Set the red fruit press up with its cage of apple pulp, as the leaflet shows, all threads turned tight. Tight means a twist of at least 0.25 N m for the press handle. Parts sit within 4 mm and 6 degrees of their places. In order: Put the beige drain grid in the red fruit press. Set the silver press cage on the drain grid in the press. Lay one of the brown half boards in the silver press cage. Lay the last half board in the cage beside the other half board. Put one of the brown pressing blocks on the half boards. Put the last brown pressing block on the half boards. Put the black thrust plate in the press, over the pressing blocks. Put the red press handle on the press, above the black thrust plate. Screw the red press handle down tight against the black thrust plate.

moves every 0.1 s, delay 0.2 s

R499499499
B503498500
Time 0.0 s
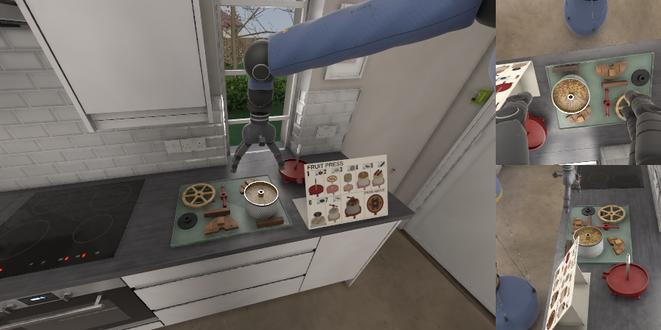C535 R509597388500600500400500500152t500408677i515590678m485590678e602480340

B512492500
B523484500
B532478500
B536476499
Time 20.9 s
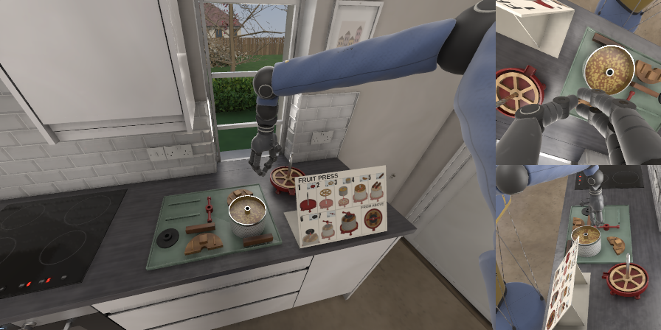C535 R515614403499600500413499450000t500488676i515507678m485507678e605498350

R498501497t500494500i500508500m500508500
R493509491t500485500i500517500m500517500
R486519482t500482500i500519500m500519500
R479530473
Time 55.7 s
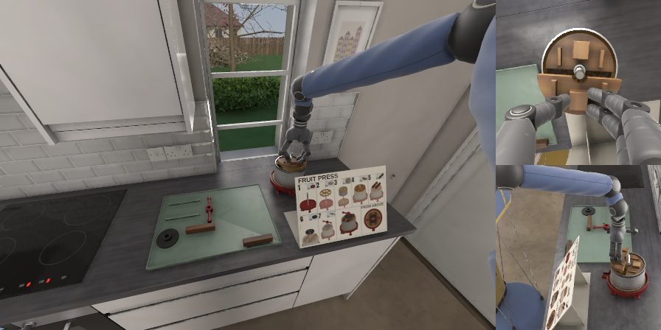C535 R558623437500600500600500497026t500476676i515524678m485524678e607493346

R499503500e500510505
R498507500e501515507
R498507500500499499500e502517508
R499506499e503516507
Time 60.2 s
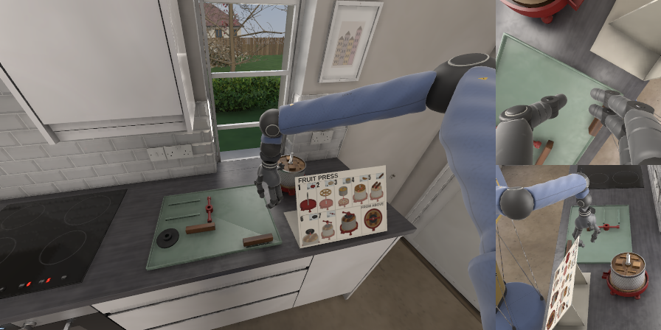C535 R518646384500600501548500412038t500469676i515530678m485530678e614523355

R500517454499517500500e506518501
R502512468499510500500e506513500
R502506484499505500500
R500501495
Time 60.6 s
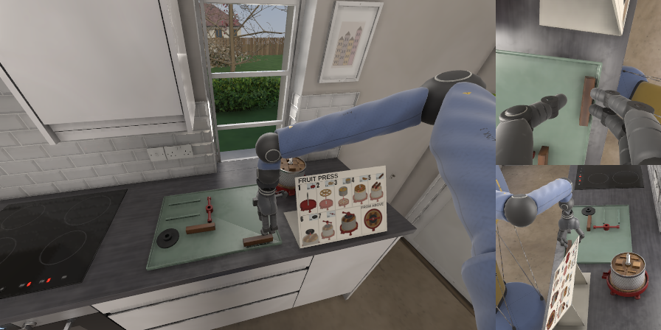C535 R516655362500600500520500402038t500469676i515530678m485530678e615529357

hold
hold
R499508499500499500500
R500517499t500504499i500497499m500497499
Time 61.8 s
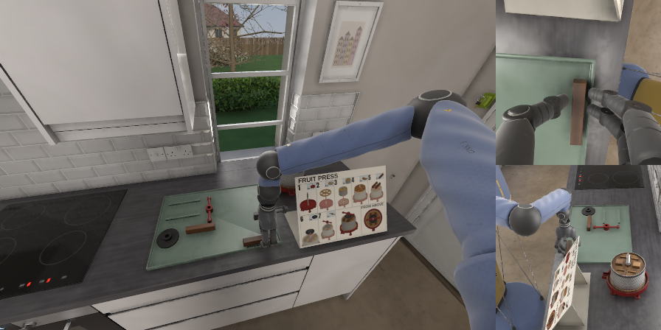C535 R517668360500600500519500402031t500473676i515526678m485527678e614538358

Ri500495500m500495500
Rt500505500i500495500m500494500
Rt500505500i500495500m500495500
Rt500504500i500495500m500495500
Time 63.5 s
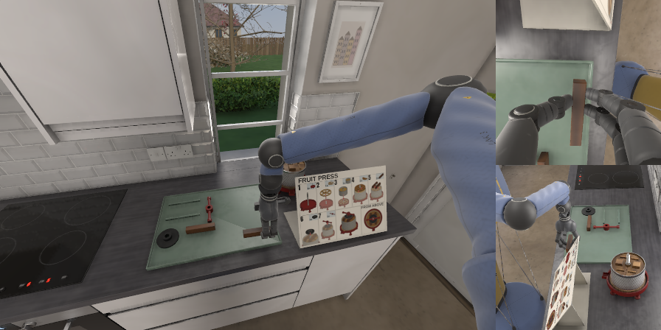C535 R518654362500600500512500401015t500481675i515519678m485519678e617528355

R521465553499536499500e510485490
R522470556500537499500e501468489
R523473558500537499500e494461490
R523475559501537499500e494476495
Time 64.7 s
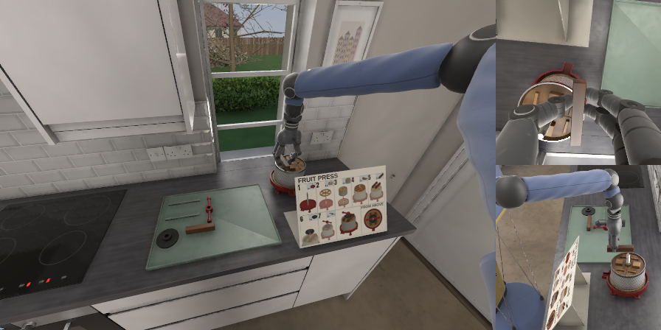C535 R548622436499600499400499491015t500481675i515519678m485519678e611509352

R501501503
R499499498
hold
hold
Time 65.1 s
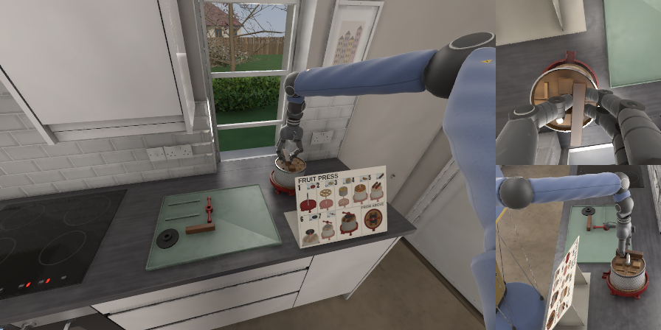C535 R551623442499600500400499503015t500481675i515519678m485519678e610511353

hold
R498500499
hold
R498499499
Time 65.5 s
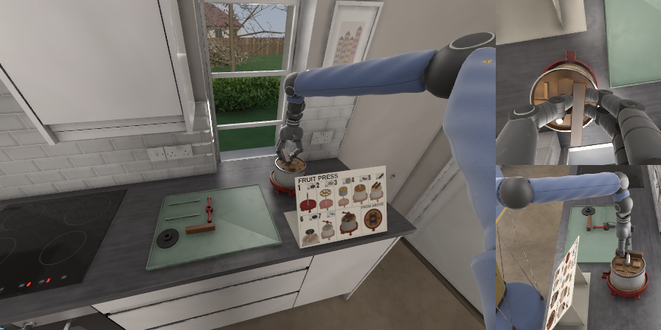C535 R551623442500600500400500503015t500481675i515519678m485519678e610511353

hold
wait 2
R499501498500501501500
R499505497500501503500
R500508497
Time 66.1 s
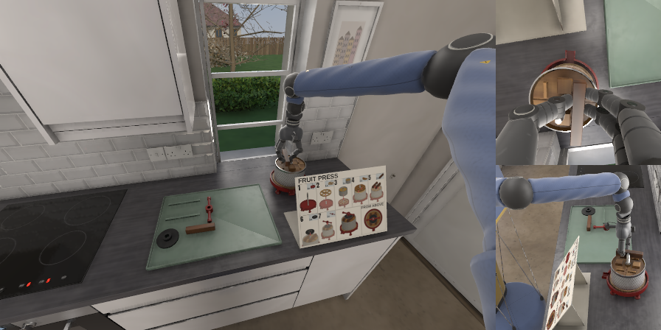C535 R550624442500600500400500503015t500481675i515519678m485519678e610512353

R500508498500501502500
R500506499
R501505499
R500505499
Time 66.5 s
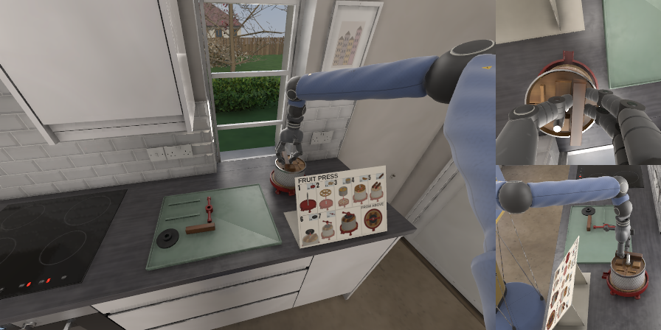C535 R550628442496600500400496504015t500481675i515519678m485519678e613515353

R500505499
hold
R499500498
hold
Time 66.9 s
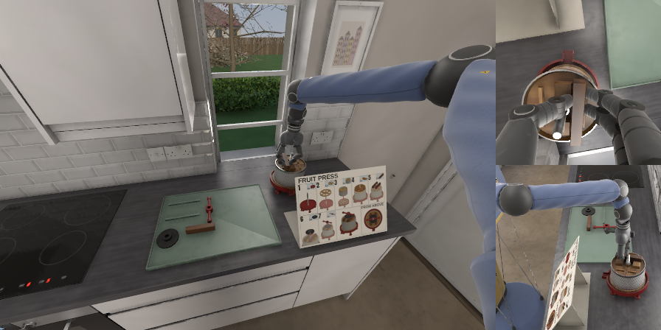C535 R551630442496600500400496504015t500481675i515519678m485519678e613516353

hold
Rt500513495i500489496m500489496
Rt500499500i500499500m500499500
Rt500498500i500501500m500501500
Rt500497500i500502500m500502500
Rt500497500i500503500m500503500
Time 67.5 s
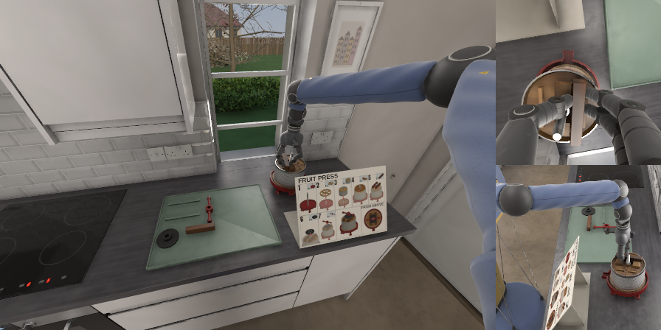C535 R551630442496600500400496504018t500480676i515520678m485520678e613516353

hold
Rt500497500m500502499
Rt500496501
hold
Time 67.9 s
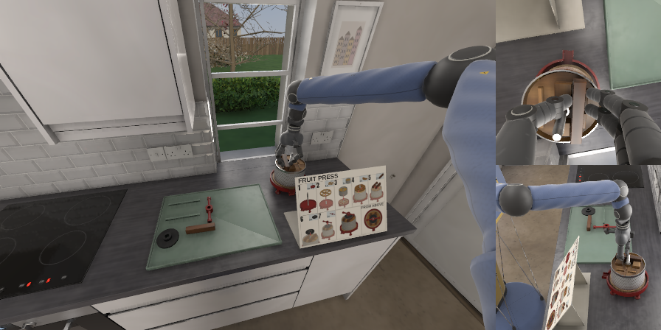C535 R551630442496600500400496504022t500478675i515523678m485523678e613516353

hold
R499494499t500497501
R498485498500499500500t500497501
R492479494500496500500i500501500
R482481487500492500500m500501501e491487500
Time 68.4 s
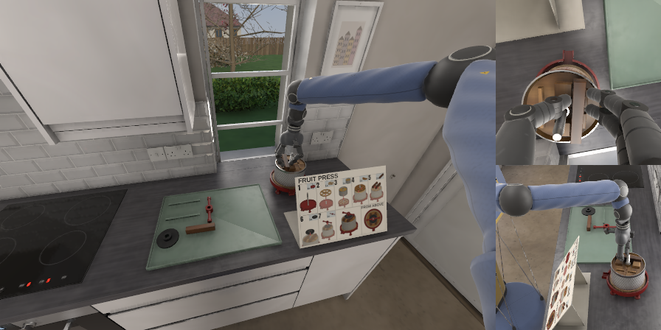C535 R551630442496600500400496504025t500475676i515523678m485524677e613516353

R468487478500486499500
R456494469500480499500i500501500
R449501463500476499500
R448507460500474500500e482496506
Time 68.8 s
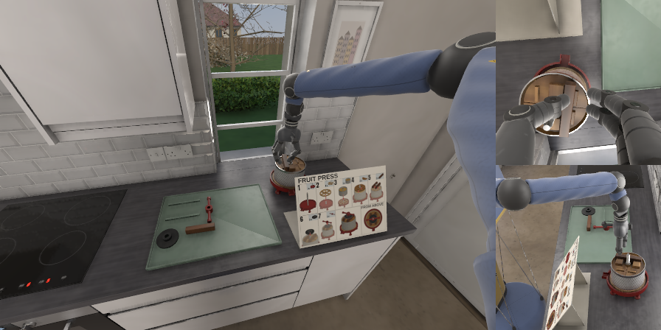C535 R541623435497600500401497489028t500474676i515524678m485525678e609509353

R449512459500473500500e480498507
R449515459500473500500t500499501e477501509
R450518459500474500500e474504511
R449519461500474500500e471505512
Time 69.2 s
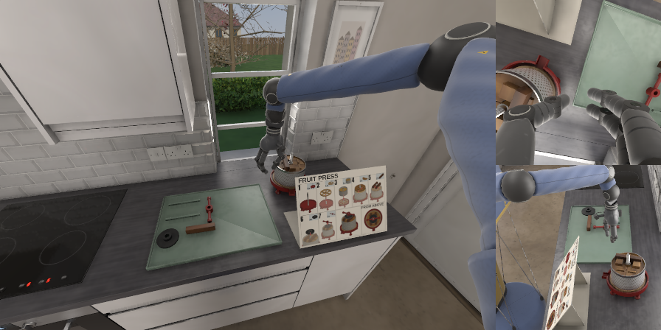C535 R520627419498600499412498452028t500474676i515525678m485525678e601507355

R450520461500474500500e468506512
R449521462500474500500e466507512
R450521462500475500500e463509512
R449521462500475501500e460509511
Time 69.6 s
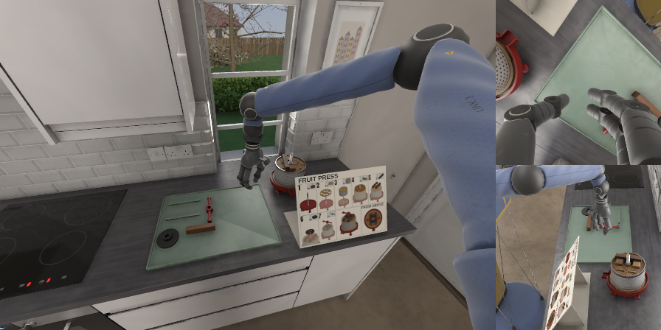C535 R499636403500600499437499422029t500473677i515525678m485525678e587508360

R448521464500476501500e457509510
R448520465500476500500e453509509
R446519466500477500500e450510508
R444518467500477501500e448511506
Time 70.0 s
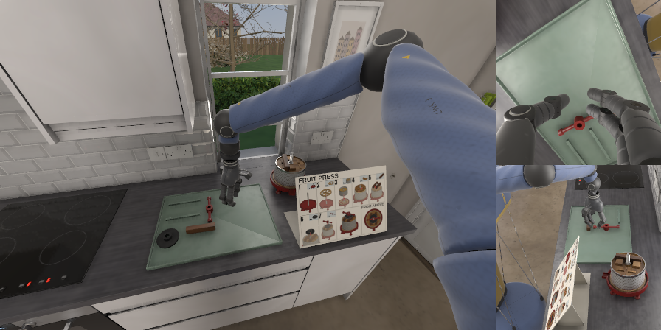C535 R477645388500600499469499405029t500473677i515525678m485525678e568510364

R443516470501478501500e447510503
R444513474501480501500e446510500
R450510481500485501500
R461507490500490500500
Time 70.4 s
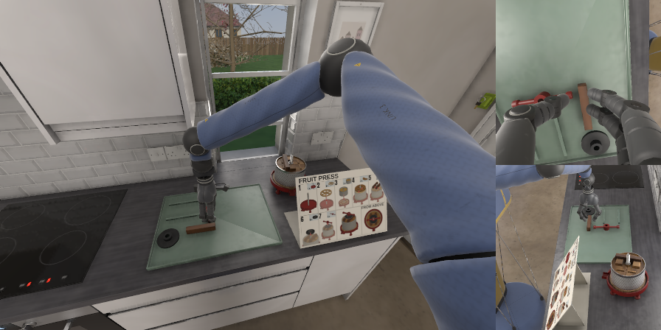C535 R454653376500600500502500400029t500473677i515525678m485525678e545514366

R476504496500495500500
R490501498501498501500
hold
R501499499
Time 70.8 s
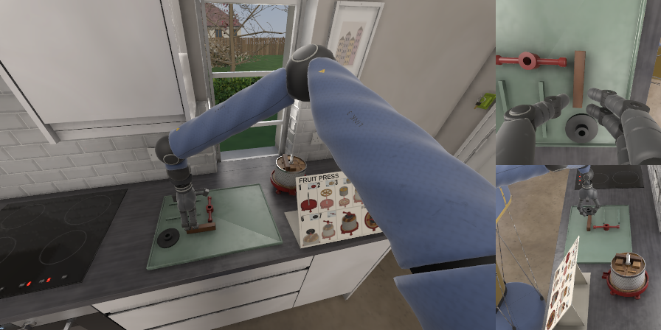C535 R440656372501600500515499401029t500473677i515525678m485525678e534516365

R500499499
hold
hold
R500499499
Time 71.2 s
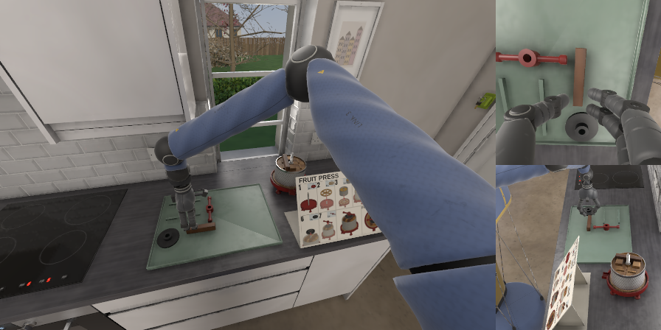C535 R440656372500600500515500401029t500473677i515525678m485525678e534516365

hold
hold
hold
R499508499t500498500i500503500m500502500
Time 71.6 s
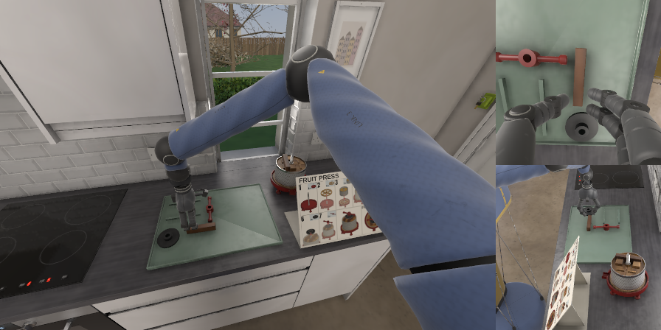C535 R440656372500600500515500401029t500473677i515525678m485525678e535516365

R499517499500499500500
R500522499m500502500
R500519499
R499515498e494511502
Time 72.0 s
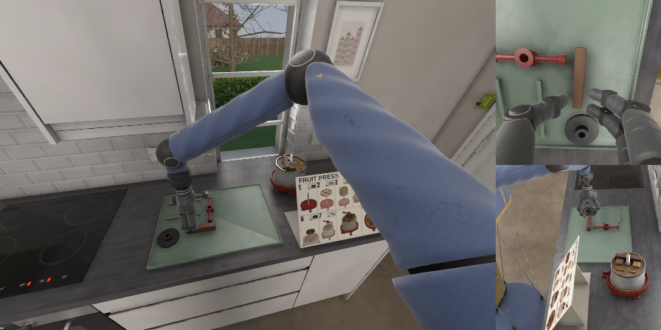C535 R440661372500600500516500401032t500472677i515527678m485526678e534520366

R499510499500500500500
R499504499
hold
hold
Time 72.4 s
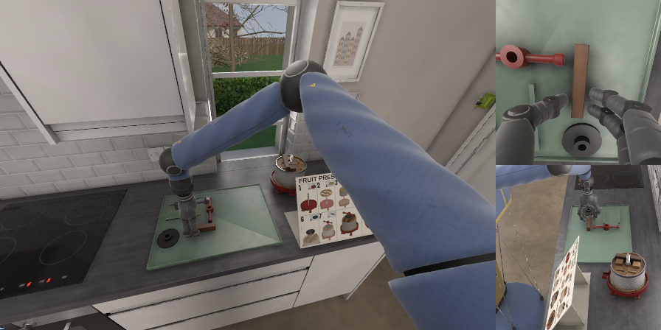C535 R440668372500600500516500401033t500471677i515527678m485527678e532524367

hold
Rt500506500i500495500m500494500
hold
Rt500506500i500495500m500494500
Rt500506500i500495500m500494500
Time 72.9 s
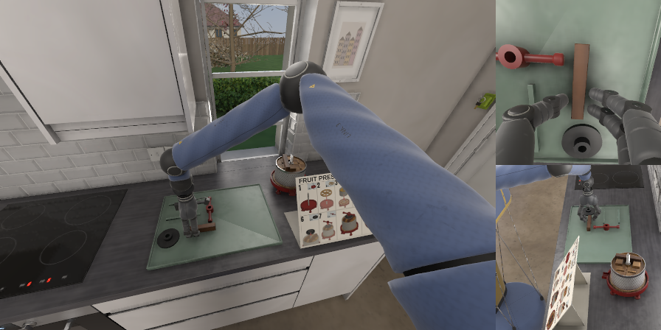C535 R440668372500600500516500401029t500474677i515526678m485525678e532524367

Rt500506500i500495500m500494500
Rt500501500i500495500m500499500
Rt500506498i500496499m500495498
Rt500516493i500489496m500487495
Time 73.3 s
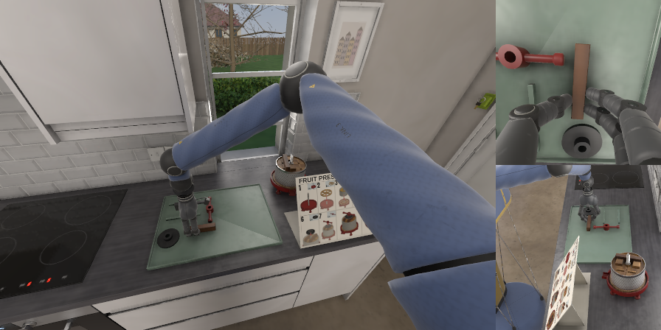C535 R440667372500600500516500401019t500479678i515520679m485520679e532524367

Rt500526487i500482492m500479491
Rt500529486i500479491m500477490
R499494499
R499485499t500527487
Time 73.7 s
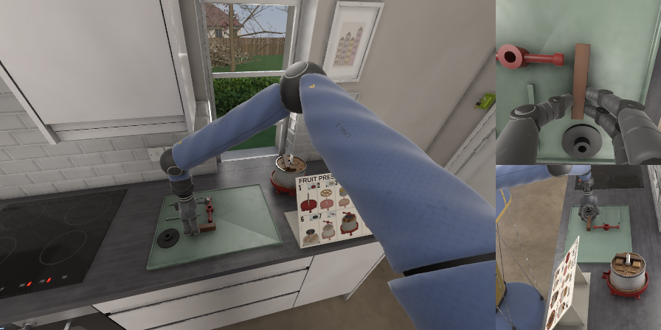C535 R440668372500600500516500401016t500481676i515519678m485519678e532524367

R503475499500499500500i500479491
R509468499500497500500
R521467502500493500500
R537469507500487499500e532469494
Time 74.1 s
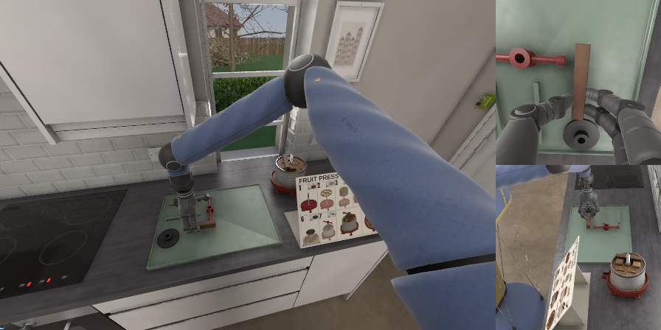C535 R442659372500600500518500402015t500481676i515519678m485519678e536518366

R549473514500480499500e541468493
R554476523500475500500e546471492
R553476530499474500500e544474491
R550474535500474500500e539474488
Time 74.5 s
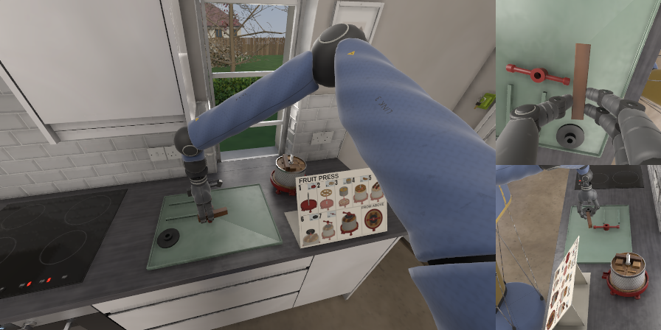C535 R461647378500600500544501410015t500481676i515519678m485519678e553504363

R546470536500476499500e533473486
R543467536500478499500e528473485
R541463535500480499500
R542462535500482499500
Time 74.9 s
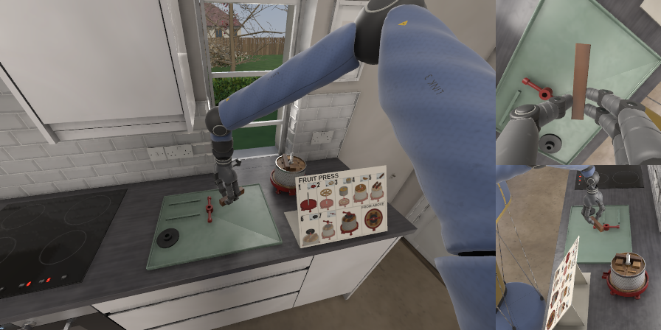C535 R481635393500600500572500431015t500481676i515519678m485519678e568491356

R542461534501483500500e532489489
R542460533501484500500e533493490
R543460531500486499500e532499492
R542459530500487499500e525495491
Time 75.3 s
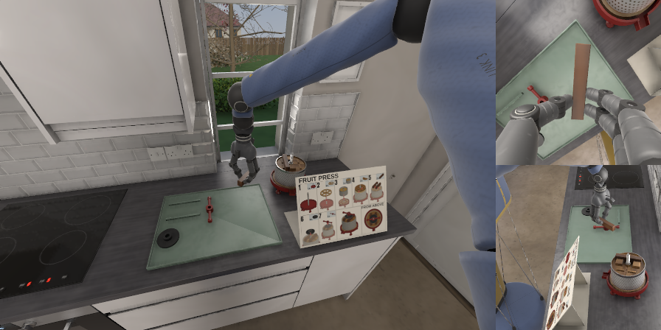C535 R500619408499600500588501452015t500481676i515519678m485519678e582484350

R542460529500487499500e524497492
R544460528501488499500e521496491
R547464527501489499500
R550466527500489499500
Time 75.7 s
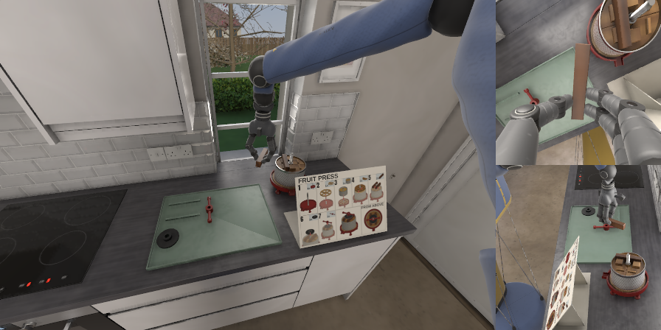C535 R519602421499600500595500469015t500481676i515519678m485519678e593482345

R550470527500489499500e513497494
R552477527501490499500e516505498
R553490525500491499500
R550504521500492499500
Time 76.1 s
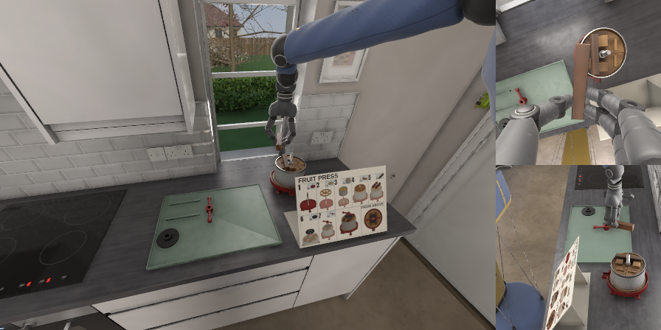C535 R541590432499600500599501485015t500481676i515519678m485519678e601480341

R542520517501493499500
R533537512501495499500e520535513
R524550508501497499500
R516559505501498500500
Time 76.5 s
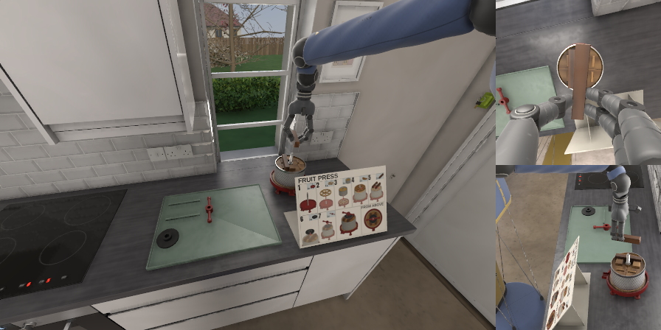C535 R560598440500600500600500495015t500481676i515519678m485519678e607486343

R507553502e512538514
R502540499e511538513
R500523498e507527509
R500509498e502514506
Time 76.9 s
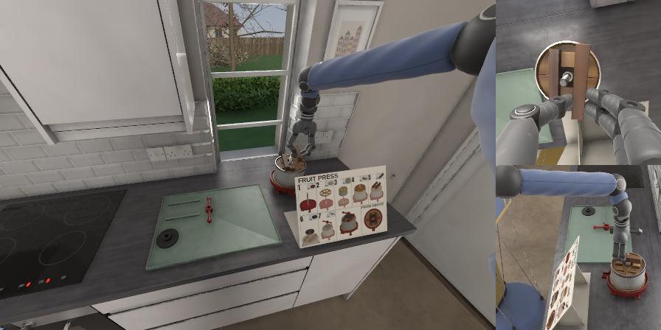C535 R565620442500600500600500497015t500481676i515519678m485519678e613502347

hold
hold
R498498499
hold
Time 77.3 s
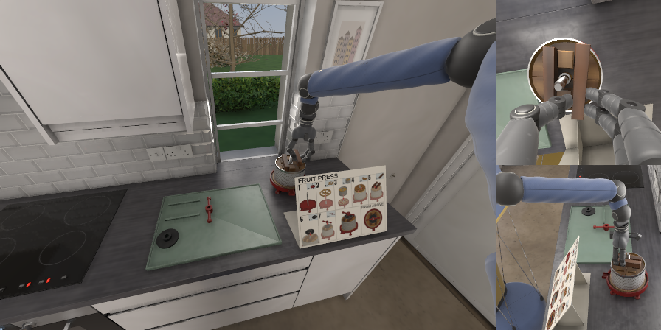C535 R565623442500600500600500497015t500481676i515519678m485519678e614504348

hold
R498497499
Rt500526488i500478490
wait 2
R499502498500500498500
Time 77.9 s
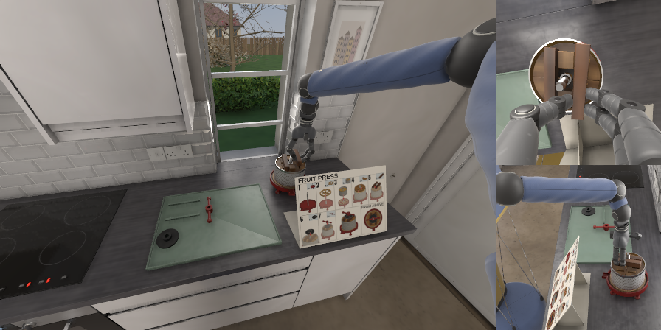C535 R565623442500600500600500497015t500481676i515519678m485519678e614504348

R499506498500499497500
R498509498500499497500
R499509498500500498500
R498507498
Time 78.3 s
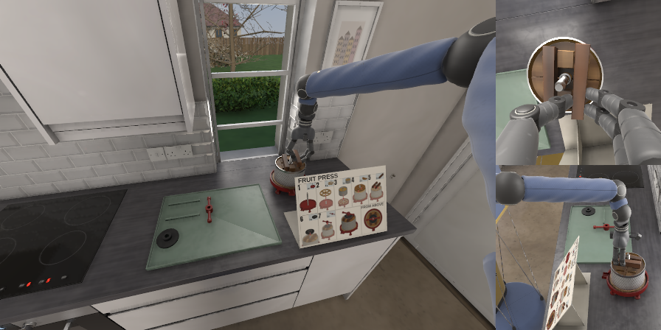C535 R565625442502600500600498497015t500481676i515519678m485519678e613504349

R497506498
R497505498
R498505499
R499502499
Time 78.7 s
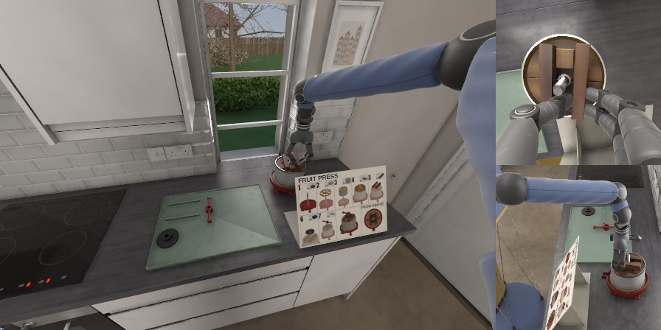C535 R565629442504600500600496497015t500481676i515519678m485519678e612507350

hold
hold
Rt500513495i500489496m500488496
Rt500499500i500499500m500499500
Rt500498500i500501500m500501500
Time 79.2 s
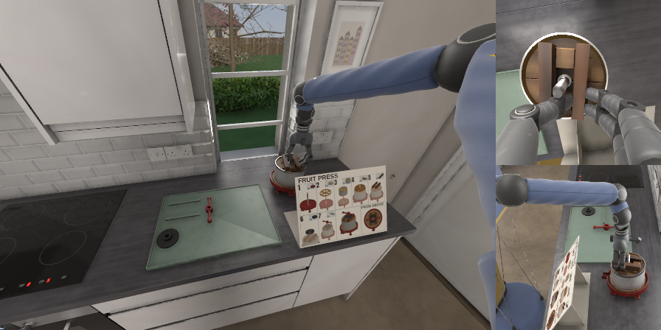C535 R565630442503600500600497497015t500481676i515519678m485519678e612507351

Rt500497500i500502500m500502500
Rt500496500i500503499m500503499
Rt500494500i500504499m500504499
Rt500493501
